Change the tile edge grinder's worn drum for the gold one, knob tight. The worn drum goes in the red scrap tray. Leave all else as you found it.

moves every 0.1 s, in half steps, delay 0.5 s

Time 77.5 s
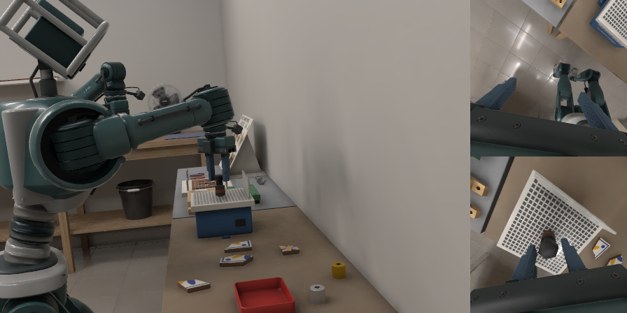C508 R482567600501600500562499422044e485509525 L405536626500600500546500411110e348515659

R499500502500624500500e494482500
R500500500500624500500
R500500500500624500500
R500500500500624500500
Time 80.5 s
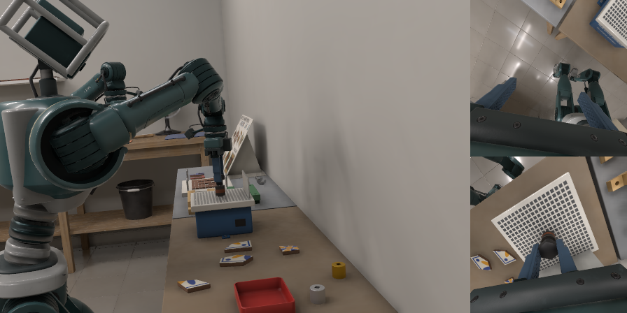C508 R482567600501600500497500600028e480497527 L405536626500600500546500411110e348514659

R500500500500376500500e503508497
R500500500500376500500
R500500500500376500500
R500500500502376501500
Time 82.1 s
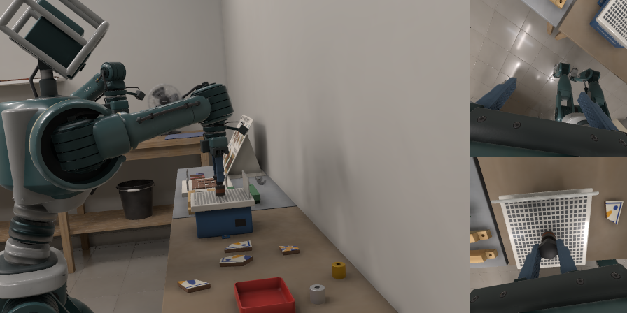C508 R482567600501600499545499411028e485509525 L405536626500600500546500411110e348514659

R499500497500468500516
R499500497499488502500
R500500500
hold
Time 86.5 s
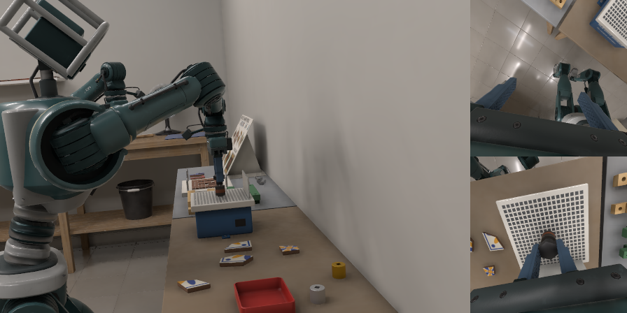C508 R483566600500600500464500593028e481498527 L405536626500600500546500411110e348515659

R501498498503378499500
R501498498502378501500
R501498498502376501500
R501498498502376501500
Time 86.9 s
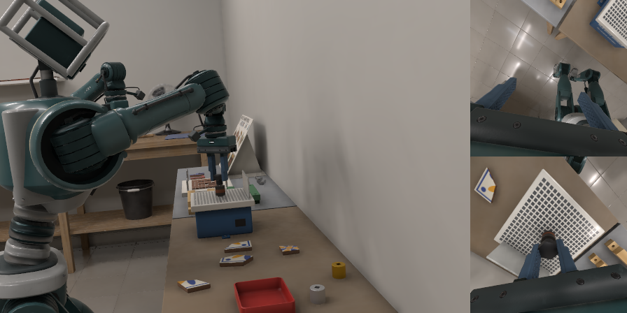C508 R482566600500600500405500531028e482502526 L405536626500600500546500411110e348515659

R501498498502376501500
R501498498502378501500
R501498498502378501500
R501498498502376501500
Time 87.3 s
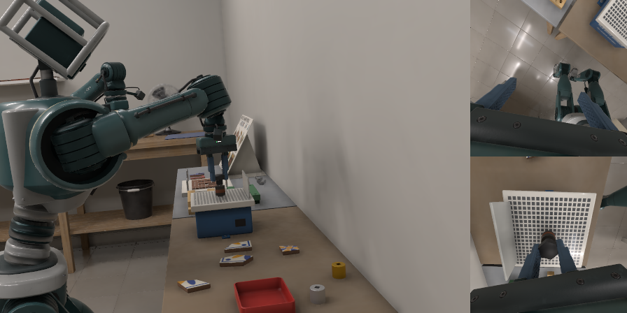C508 R482566600500600499416500446028e484505526 L405536626500600500546500411110e348515659

R501498498502376501500e503502497
R501498498502376501500
R500498500502378501500
R500496500502380501500
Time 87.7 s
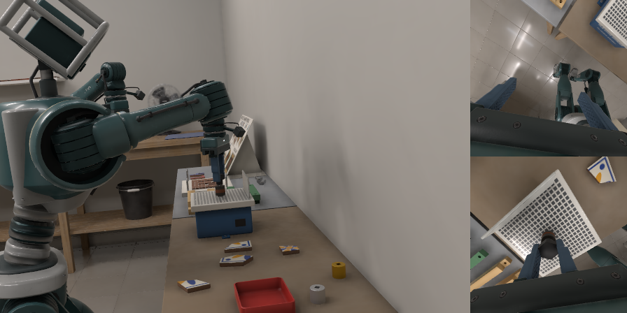C508 R482566600501600499489499401028e484508525 L405536626500600500546500411110e348515659

R500496500500392500500
R498496499500410500500
R498498499500440500500
R500502500500466500500
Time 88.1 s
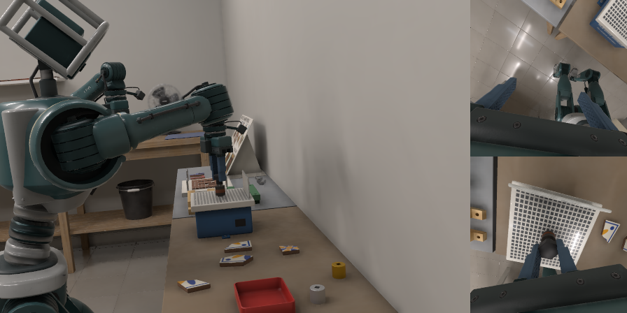C508 R482566600501600500570499429028e485509525 L405536626500600500546500411110e348515659

R500498500
hold
R500496500
R500498500
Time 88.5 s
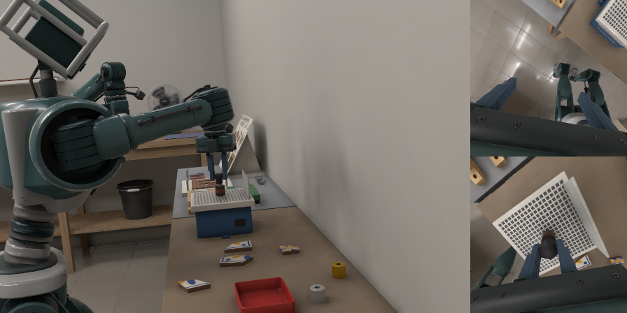C508 R482566600501600500599499485028e485511525 L405536626500600500546500411110e348515659

hold
hold
R500488500
R495478503
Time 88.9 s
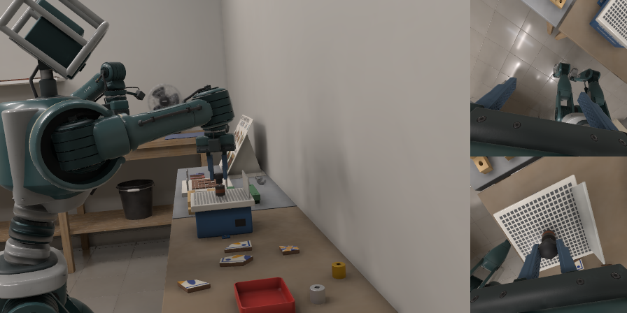C508 R482566600501600500600499491028e485511525 L405536626500600500546500411110e348515659

R477472513
R453478527
R437494538
R432516540
R450540530
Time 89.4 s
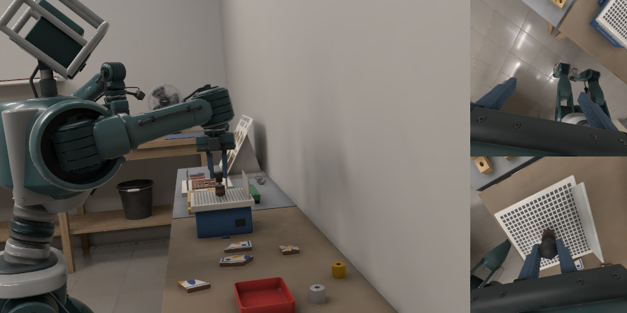C508 R482563600501600500600499490028e485509525 L405536626500600500546500411110e348515659

R473556516
R490556505
R497548501
R500534500
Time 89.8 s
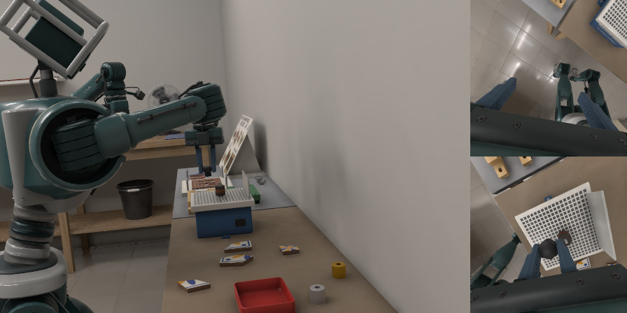C508 R470562607501600500600499490028e479509533 L405536626500600500546500411110e348515659

R500524500
hold
hold
R500502500
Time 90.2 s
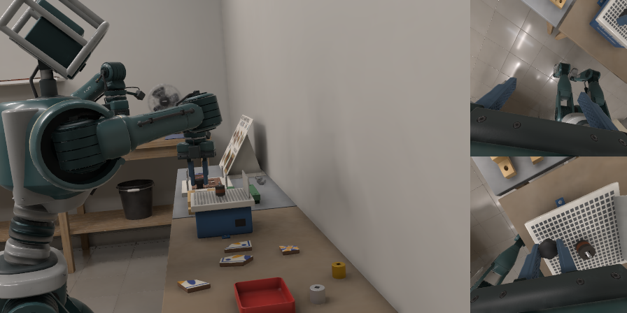C508 R467573609501600500600499490028e478514535 L405536626500600500546500411110e348515659

hold
R500502500499500502518
hold
hold
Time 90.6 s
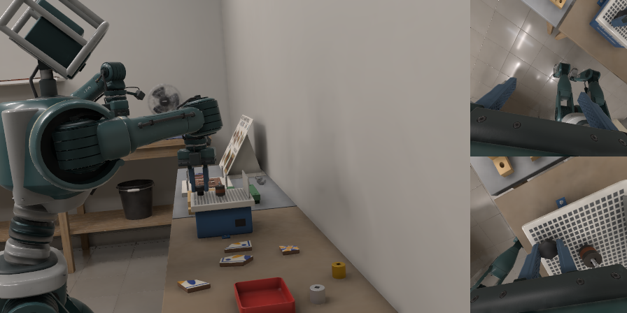C508 R467576609501600500600499490028e478516535 L405536626500600500546500411110e348515659

hold
R500496500
R500482500
R503464499
R508444496
R518432489500502500500
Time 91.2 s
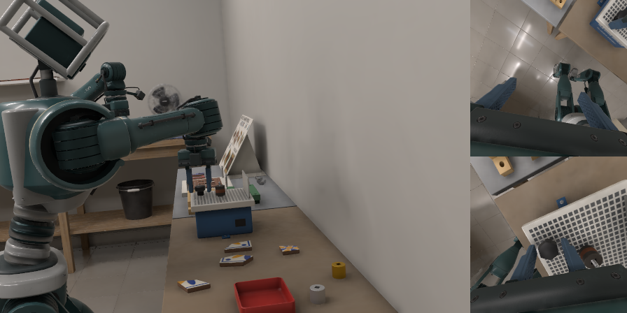C508 R467576609500600499600500490046e478516535 L405536626500600500546500411110e348515659

R542446476500504500500
R561474463500508500500
R566508461500508500500
R556530466500506500500
